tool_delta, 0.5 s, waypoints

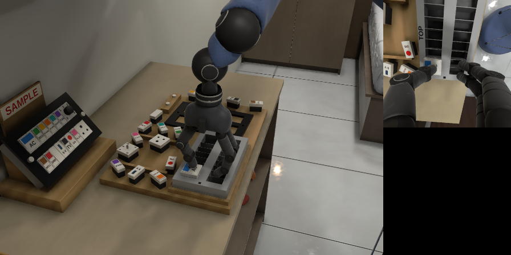R 31 600 776, -2 100 1, 95 2 -32, 48, tips 0 -36 178, 15 35 178, -15 34 178. Base. Camera 697, -1 54 84, 100 1 0

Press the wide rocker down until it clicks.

R502499500497500499507t500492501i500500500m500500500 B500500500
